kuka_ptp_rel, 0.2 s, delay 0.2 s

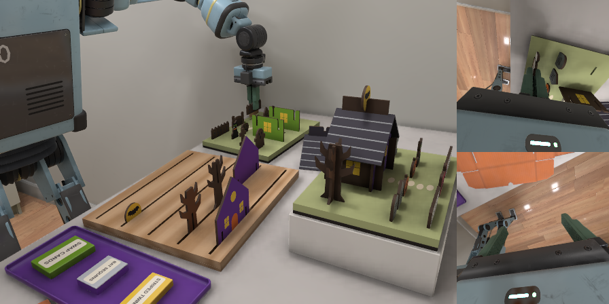R joints 68 102 -48 119 -81 90 -160, 310 -507 1057, 0 0 -100, 0 -100 0, 110. L joints 85 104 -100 103 88 -58 94, 246 619 860, 0 0 -100, 100 10 0, 4. Torso joints 475. Base. Camera 1026 -334 1235, -63 67 -40, 74 67 -5

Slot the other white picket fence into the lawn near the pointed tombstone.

R: PTP_REL {A1 0.00, A2 -0.06, A3 0.03, A4 -0.02, A5 -0.02, A6 0.05, A7 0.03}
L: PTP_REL {A1 -0.53, A2 -1.03, A3 -0.80, A4 -1.17, A5 0.55, A6 1.00, A7 -0.39}
L: GRIP(0.0)
